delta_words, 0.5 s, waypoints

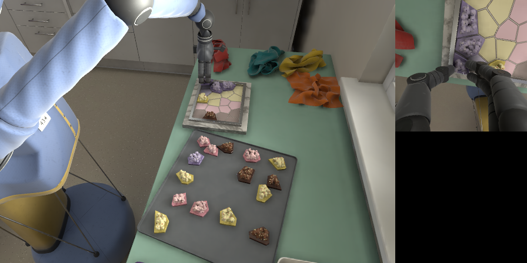R 12 759 1058, 0 100 0, -9 0 -100, 25, tips 0 -25 176, 15 19 178, -15 25 178. Base. Camera 835, -2 73 69, 100 3 0

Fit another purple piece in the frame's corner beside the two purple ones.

R right 1 down 16 away 1 ccw 1 tipright 1 close 15t500507497i500495498m500494498 B500500500
